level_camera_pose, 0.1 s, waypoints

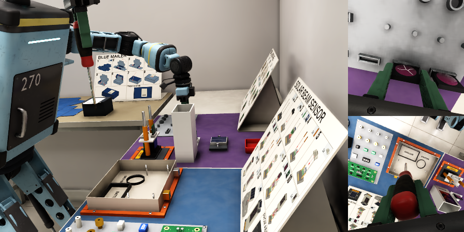R -200 27 751, 2 100 1, -40 0 91, 29. L 19 384 1361, 3 100 1, 19 -1 98, 43. Base. Camera 428, -2 28 96, 100 9 0
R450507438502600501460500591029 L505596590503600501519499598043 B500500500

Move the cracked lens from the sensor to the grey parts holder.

R450507438502600501459500591000 L505596590503600501519499598054
